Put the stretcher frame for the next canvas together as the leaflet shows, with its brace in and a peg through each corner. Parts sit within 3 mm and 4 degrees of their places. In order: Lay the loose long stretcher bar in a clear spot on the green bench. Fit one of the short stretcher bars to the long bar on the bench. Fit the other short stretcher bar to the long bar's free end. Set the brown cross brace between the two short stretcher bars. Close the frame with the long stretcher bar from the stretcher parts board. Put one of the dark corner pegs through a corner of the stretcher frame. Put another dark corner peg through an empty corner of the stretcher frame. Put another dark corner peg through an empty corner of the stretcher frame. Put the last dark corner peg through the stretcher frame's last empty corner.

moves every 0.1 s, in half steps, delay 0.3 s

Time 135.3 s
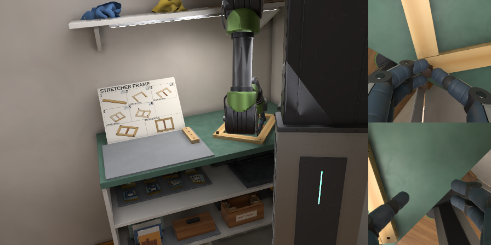C522 R619650594506600497588493453055t500464645i512536647m488536647e650605505 L575656576499600499571501571004t500511644i512490646m488490646e538601482

hold
hold
hold
L498500501
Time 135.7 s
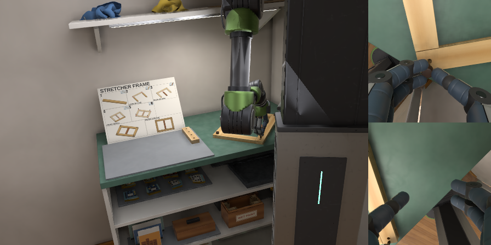C522 R619650594506600496588493453055t500464645i512536647m488536647e650605505 L577658575500600500569500572004t500511644i512490646m488490646e535601481

L496504505
L496508505
L499510503
L500512500
L502514499
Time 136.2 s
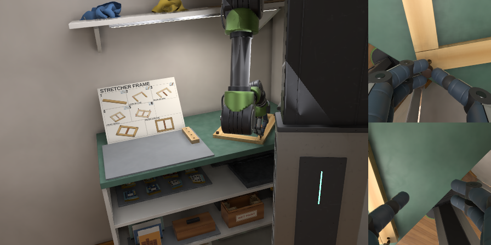C522 R619650594506600497588493453055t500464645i512536647m488536647e650605505 L577658575500600500569500572004t500511644i512490646m488490646e535601481

L501514497
L501516497
L501514497
L502514499
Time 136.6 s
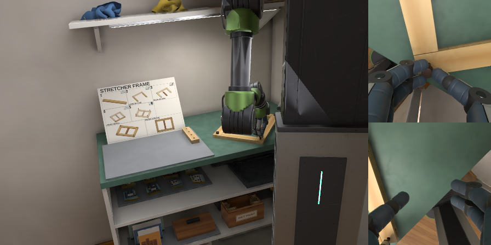C522 R619650594506600497588493453055t500464645i512536647m488536647e650605505 L577660575500600500569500572004t500511644i512490646m488490646e536601481

L502510499
hold
hold
hold
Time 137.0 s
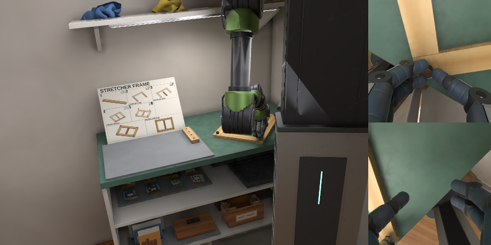C522 R619650594506600497588493453055t500464645i512536647m488536647e650605505 L577662575500600500569500572004t500511644i512490646m488490646e536601482

hold
hold
hold
L499500498
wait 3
R511494476t500497501i500502500m500502500 L501498497t500495498i500505498m500504499
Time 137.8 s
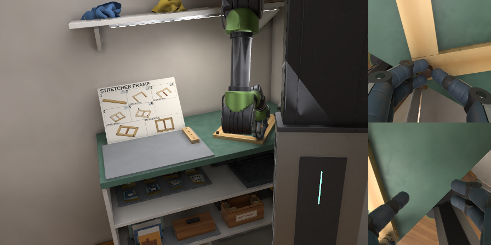C522 R619650594506600497588493453055t500464645i512536647m488536647e650605505 L577663576500600500569500572004t500511644i512490646m488490646e536601482

R525488450501500502500 L501496497t500498500i500502500m500501500
R546476410502500503500t500498500 L501494497t500501500i500499500m500499500
R564468375503500505500 L501494497t500502500i500498500m500498500
R578460349503500505500 L501492497t500503500i500497500m500497500
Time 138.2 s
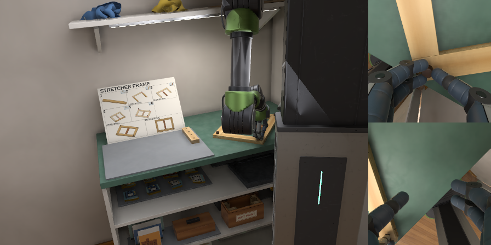C522 R619650593506600497588493453057t500462646i512537647m488537647e650605504 L577663576500600500569500572005t500511645i512490646m488489646e536601482

R584458336503500505500 L501488497t500504500i500496500m500496500
R584456333503500505500 L501478497t500513500i500487500m500487500
R582458337502500506500 L497464499t500520500i500480500m500480500
R569464360 L485452503t500521500i500479500m500479500
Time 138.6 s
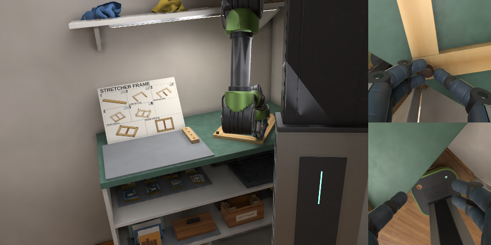C522 R629645575504600499588496453060t500461645i512538647m488538647e654607487 L577662575500600500569500572010t500514645i512487646m488487646e536601481

R552472392499500503500 L465440509i500485500
R532482432 L437418513t500507500
R518490465500500500500 L415398520500498500500
L414398518
